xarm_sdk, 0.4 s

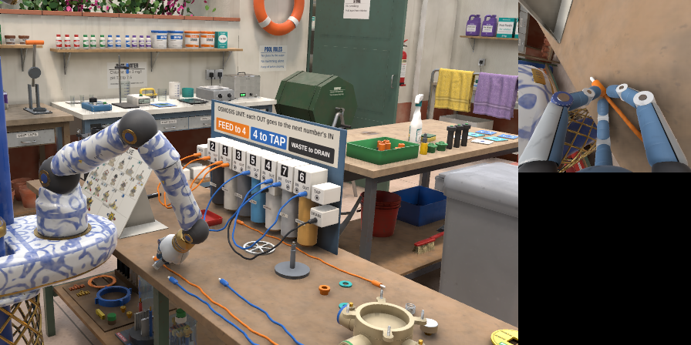R 312 -129 15, 0 77 -64, -1 -64 -77, 13, tips 0 -15 147, 13 4 146, -13 4 146. Base. Camera -475 -1553 741, 61 75 -26, 78 -62 4
arm.set_servo_cartesian([311.7, -128.9, 15.1, -129.7, 0.2, -0.3])
arm.set_gripper_position(75)
arm.move_thumb(0.0, -15.2, 146.6)
arm.move_index(12.9, 4.3, 145.9)
arm.move_middle(-13.2, 4.4, 145.9)
base.move(0.0, 0.0, 0.0)

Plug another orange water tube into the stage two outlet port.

arm.set_servo_cartesian([311.5, -128.0, 9.6, -129.9, 0.2, -0.5])
arm.set_gripper_position(0)
arm.move_thumb(0.0, -13.9, 146.5)
arm.move_index(6.0, 3.1, 146.8)
arm.move_middle(-6.5, 3.3, 146.8)
